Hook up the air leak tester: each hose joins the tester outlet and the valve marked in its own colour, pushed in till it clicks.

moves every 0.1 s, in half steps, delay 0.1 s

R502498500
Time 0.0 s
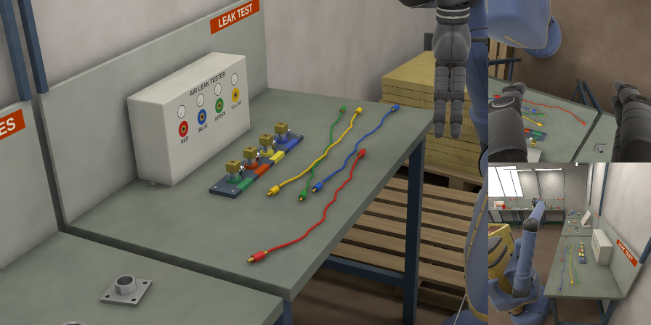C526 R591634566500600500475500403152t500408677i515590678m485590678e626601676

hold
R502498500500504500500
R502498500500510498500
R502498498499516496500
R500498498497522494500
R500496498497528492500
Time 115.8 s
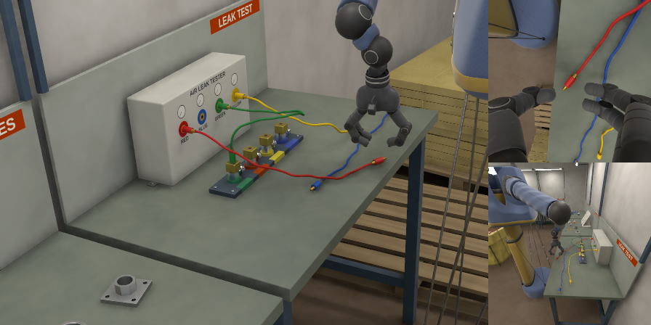C526 R576697666505599510410500543044t500466659i515533660m485533660e595564752

hold
hold
Rt500499500i500501500m500501500
hold
hold
hold
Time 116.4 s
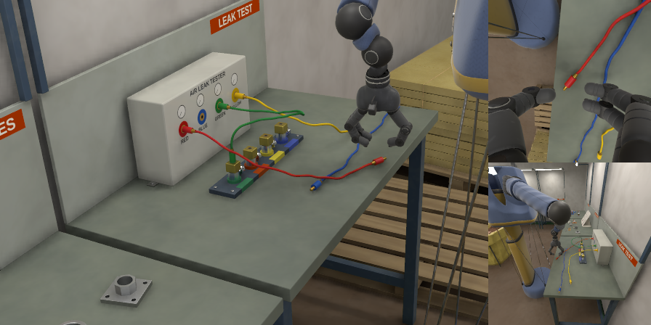C526 R576697666505599510410500543045t500466659i515533660m485533660e595564752

R498512498
R494528499502498500500
R492542499502496500500
R492548499
R493544497500498502500e522532500
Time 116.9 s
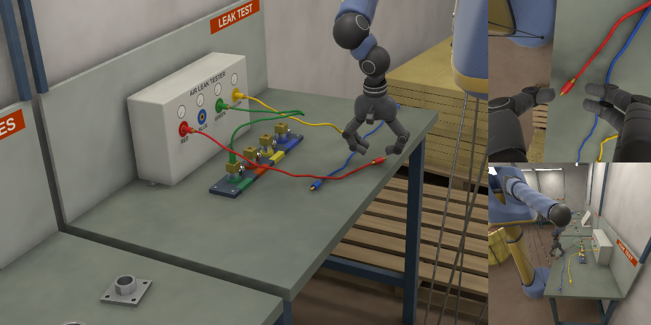C526 R574705667505599511409500541045t500465659i515533660m485533660e593568751

R497532494t500502500i500496500m500496500e533534501
R501520496t500503500i500495500m500495500e529524503
R501510496t500505500i500495500m500495500
Rt500506500i500495500m500495500
Rm500495500
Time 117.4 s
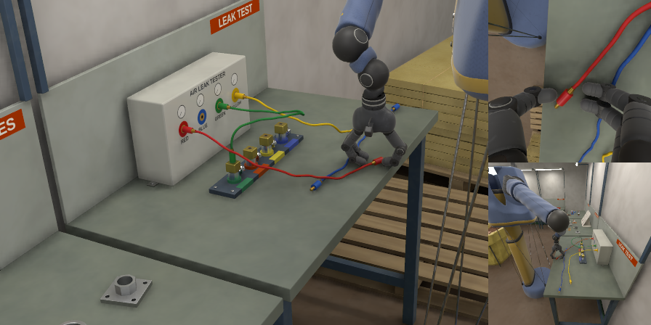C526 R573712667504599511409499541037t500469659i515529659m485529660e596575750

R504500497i500496500m500495500
R504500497t500503499i500496500m500495500
R504500497i500496501m500495501
Rt500503500i500496501m500495500
Rt500503500i500496501m500495500
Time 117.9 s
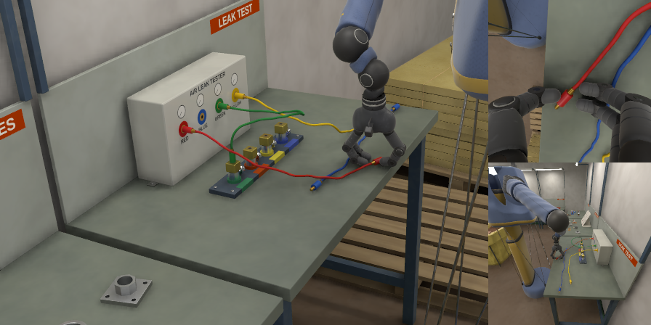C526 R573712667504599511409499541026t500474658i515524659m485521660e597575750

Rt500504500i500496501m500495500
Rt500504500i500496501m500495500
Rt500504500i500496501m500495500
Rt500504500i500496501m500495500
R504498497t500498500i500495501m500495500
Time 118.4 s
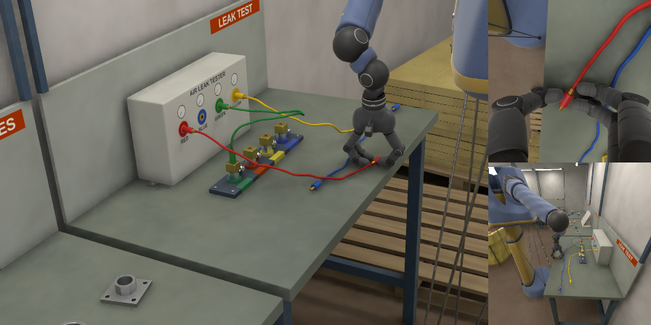C526 R573712667504599511409499541015t500479659i515520660m485514660e597575750

Rm500495500
Ri500495500m500495499
Ri500495500m500495500
Ri500495500m500495500
Ri500495500m500501500
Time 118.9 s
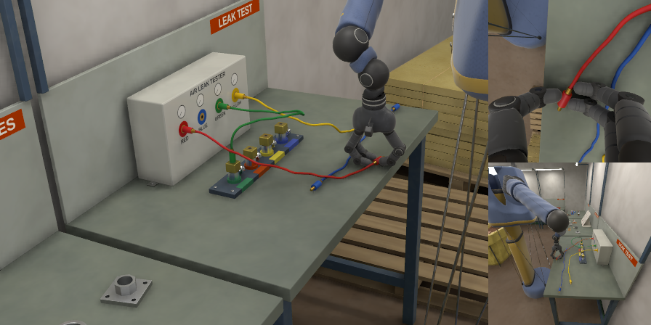C526 R573712667504599511409499541013t500476659i515515660m485508660e597575750

Ri500495500m500501499
Rt500502499i500495500
R504498497i500495500
R504496497i500495500
R504492497i500494499
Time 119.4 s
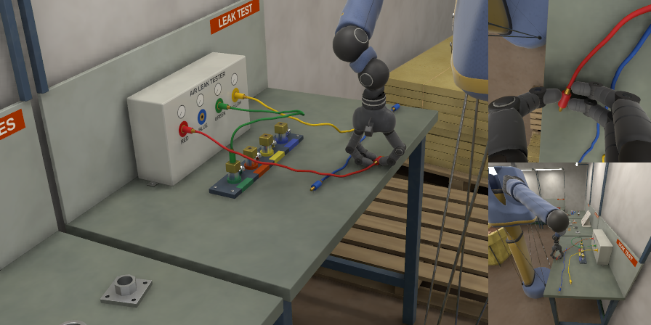C526 R573711667504599511409499541012t500476659i515512661m485508660e597575750

R501488496i500494499
R501482496i500494499
R502478498i500494499
R500476498t500507498i500497498m500498499
R500478498t500508498i500497497m500497499
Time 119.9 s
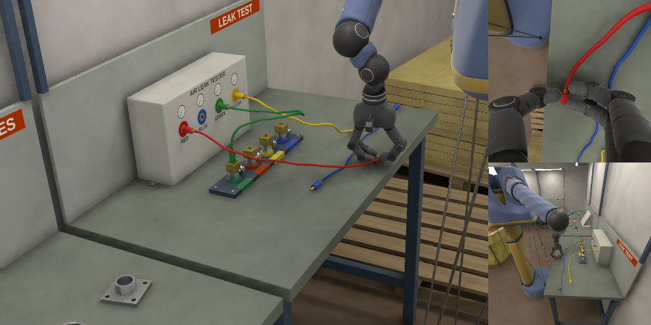C526 R573708667504599511409500541009t500476659i515507661m485508660e597574750

R502486498
Rt500506498i500496498m500497499
Rt500506498i500495498
Ri500494497m500497499
R502496498t500506497i500492496
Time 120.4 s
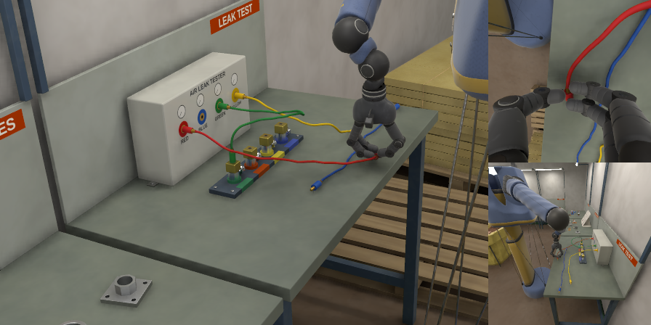C526 R573706667504599511409500541001t500482659i515508661m485504658e597572751

Rt500506497m500497499
Rt500507497i500491496
R500498498500494500500t500507497i500490495m500498500
R498498500498488500500t500507497m500498500
R498498502498480500500t500507497i500488494m500497499
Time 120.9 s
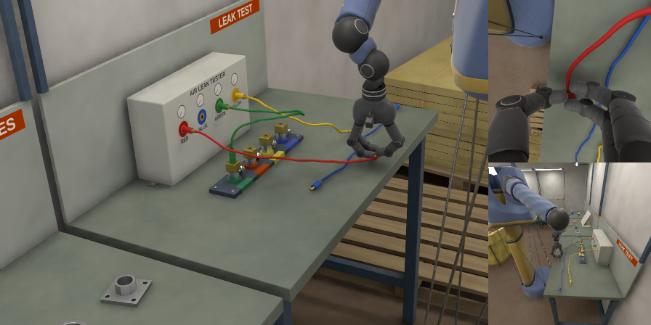C526 R573706667504599511408500538000t500485658i515509663m485501658e597572751

R498498502498472500500
R496498503496470501500t500505498i500489494m500499500
R497498505496470501500e531484513
R497500505496470503500t500506497i500488493m500498500
R496502503498472502500t500505498i500489494m500499500
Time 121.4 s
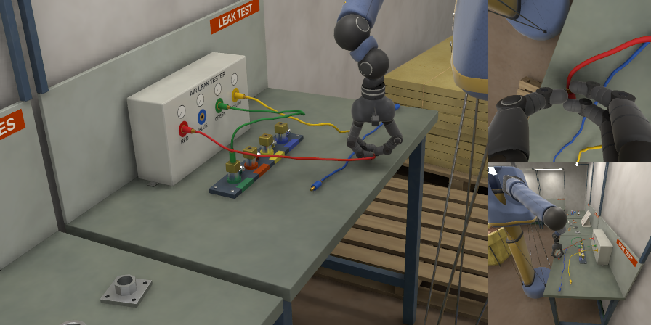C526 R572706668501600508401500513000t500486658i515509663m485500658e601570752

R500504502498482500500t500506497i500488493m500498499
R500506500498492500500t500505498i500489494m500499500
R502504498500496500500t500502499i500494495m500504501
Rt500494500i500506496m500510500
Rt500488501i500512498m500523503
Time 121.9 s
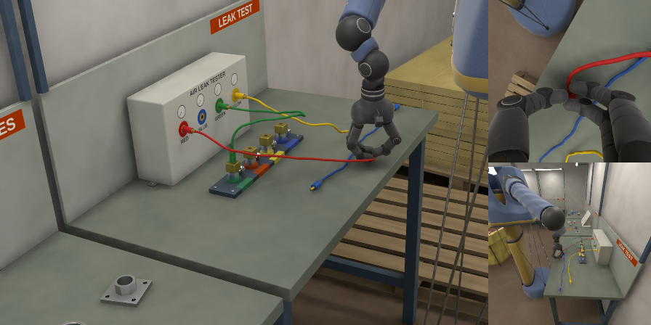C526 R571707669500600507400500501000t500486658i515509664m485500658e604570753

Rt500487501i500518499m500519501
Rt500489501i500515498m500519501
Rt500495500i500509498m500509500
Rt500499500i500502499
Ri500499500
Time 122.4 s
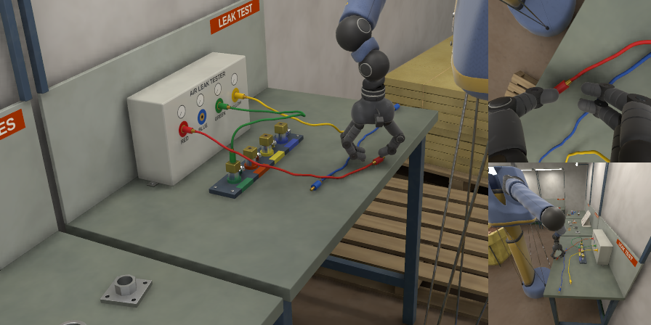C526 R571707669500600507400500501033t500471659i515528660m485526660e604570753

Rt500502500
Rt500501500
R500500498i500499500
R500502498
R502502498
hold
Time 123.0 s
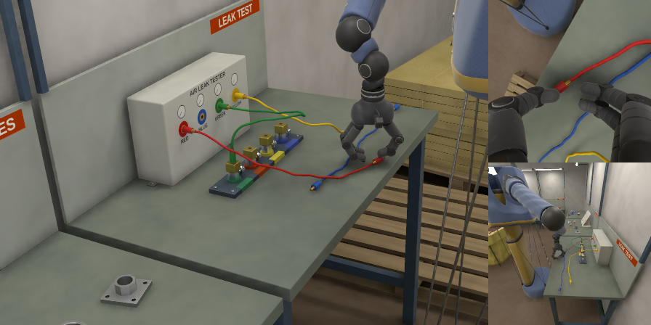C526 R571708669500600507400500501031t500473659i515526660m485526660e604570753

R502488498
R502476498500502500500
R502468498500508500500
R502468502500516500500e507476507
R503472504502522500500e508480509
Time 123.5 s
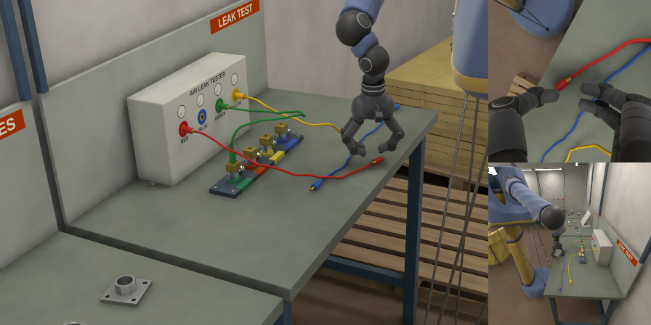C526 R572703669500600507400500505031t500472659i515526660m485526660e605568754

R503478506502528500500e511486506
R507482505502532500500
R505482505502532500500
R505484505500526500500
R503486504500518500500
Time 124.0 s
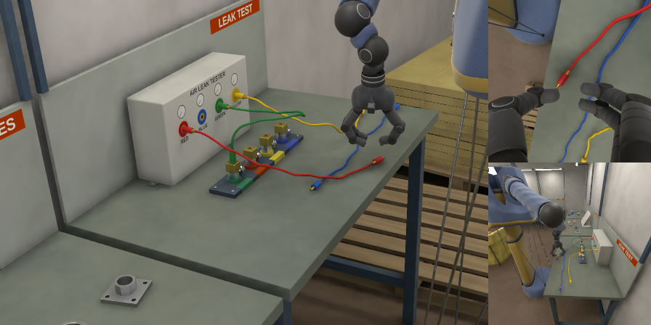C526 R573699671502600508404500529031t500472659i515526660m485526660e606565755

R502492500502510500500
hold
hold
R502498498500500500500
hold
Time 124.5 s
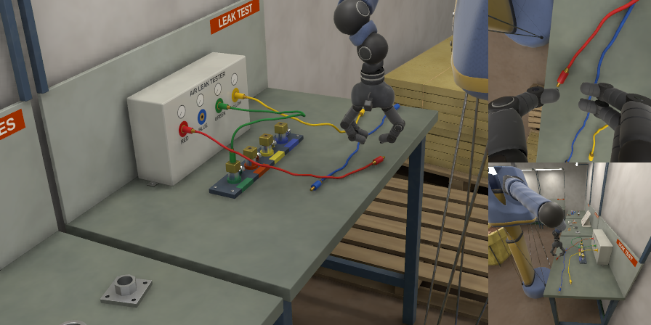C526 R573697672503600508407500538031t500472659i515526660m485526660e607564755

hold
R503504493500506500500
R504512487500512500500
R507524481500518500500
R508534476502524500500
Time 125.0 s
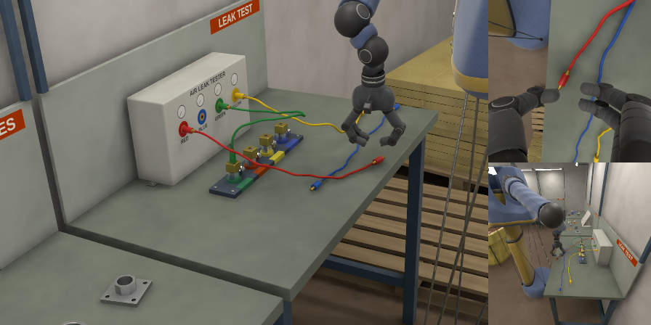C526 R573700671503600507410500544031t500472659i515526660m485526660e606565755

R507540479502524500500e482526491
R503538483500518500500
R502532487
R501526492
R499518496
